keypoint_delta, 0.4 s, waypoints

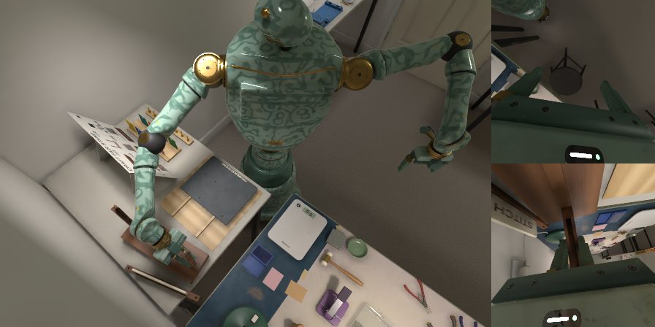R -202 1054 212, 60 72 -35, 50 0 86, 19. L 640 940 521, 0 100 0, 100 0 -3, 110. Base. Camera 1156, 0 87 50, 100 0 0

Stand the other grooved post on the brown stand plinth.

R495505502515495515495495482 B500500500
